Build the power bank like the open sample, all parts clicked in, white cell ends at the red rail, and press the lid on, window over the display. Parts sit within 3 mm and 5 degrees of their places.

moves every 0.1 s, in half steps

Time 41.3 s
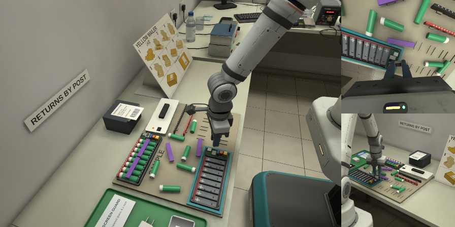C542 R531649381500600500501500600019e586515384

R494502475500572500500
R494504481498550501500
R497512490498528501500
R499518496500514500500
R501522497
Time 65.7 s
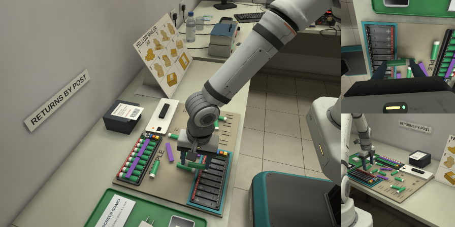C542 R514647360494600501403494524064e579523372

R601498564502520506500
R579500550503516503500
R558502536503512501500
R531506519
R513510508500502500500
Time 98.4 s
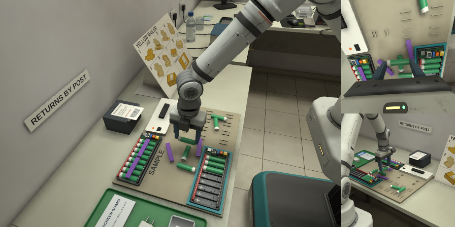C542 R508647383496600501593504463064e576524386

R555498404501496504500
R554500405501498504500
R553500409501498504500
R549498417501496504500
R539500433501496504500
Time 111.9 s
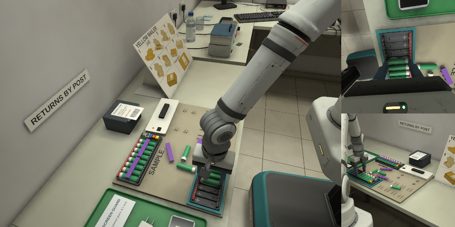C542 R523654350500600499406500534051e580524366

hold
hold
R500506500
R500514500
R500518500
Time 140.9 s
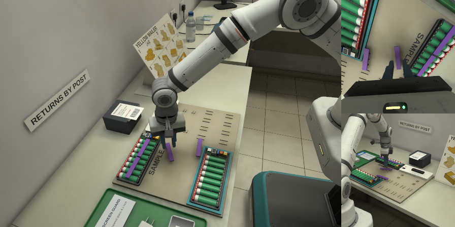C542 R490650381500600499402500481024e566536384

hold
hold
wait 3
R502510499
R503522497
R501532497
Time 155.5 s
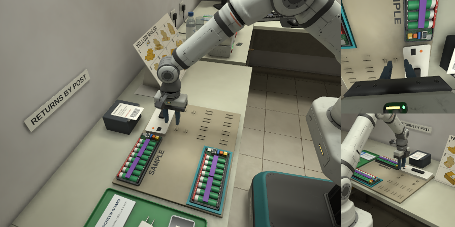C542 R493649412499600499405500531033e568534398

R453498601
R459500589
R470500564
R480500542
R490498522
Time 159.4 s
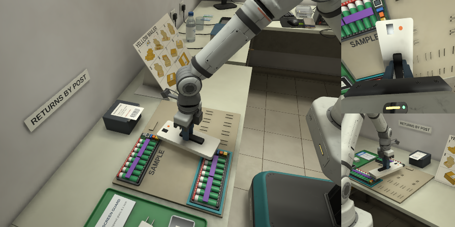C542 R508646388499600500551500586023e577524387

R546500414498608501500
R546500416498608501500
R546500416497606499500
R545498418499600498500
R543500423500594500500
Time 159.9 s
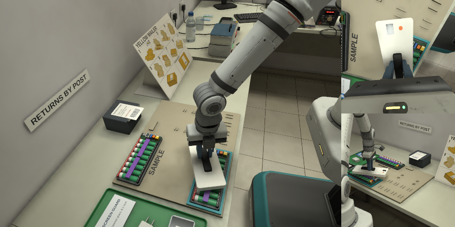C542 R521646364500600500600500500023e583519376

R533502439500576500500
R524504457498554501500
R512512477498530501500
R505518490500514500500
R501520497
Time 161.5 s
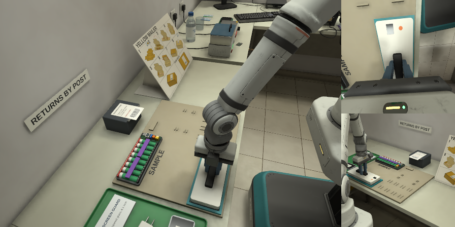C542 R525653356499600500594500466023e581521370

R500520500
R500522500
hold
hold
R500524500
R500528500
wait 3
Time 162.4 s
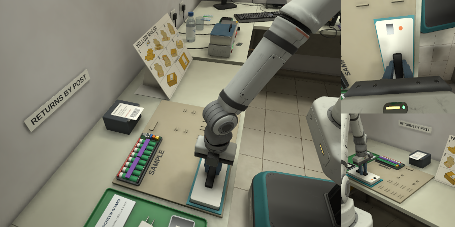C542 R525653356499600500594500466023e581522370

R500514500
R500502500500500500510
R500500500500500500505
hold
hold
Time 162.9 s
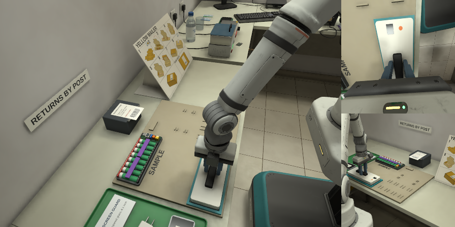C542 R525653356500600500594500466028e582521370

R500496500
R500484500
R500466500
R500440500
R502418499
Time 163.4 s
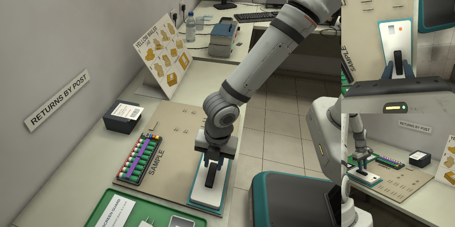C542 R525646356499600500594500466028e585518371

R503406501
R501410502
R500430500
R500452500
R500476500
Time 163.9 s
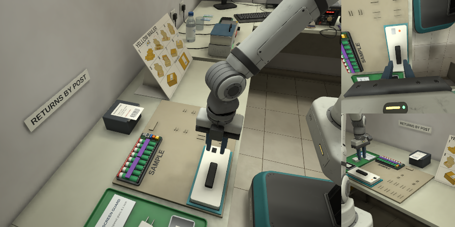C542 R525626356499600499594500466028e596509374

hold
hold
hold
hold
hold
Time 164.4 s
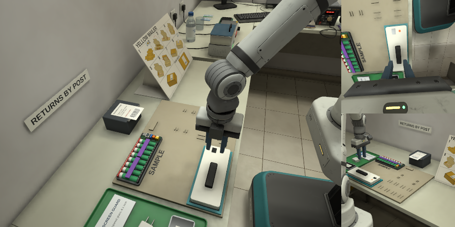C542 R525625356500600499594500466028e596509374

hold
hold
hold
hold
hold
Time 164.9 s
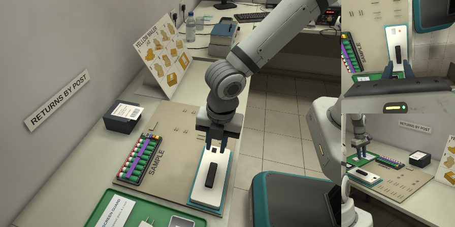C542 R525625356500600499594500466028e596509374

done
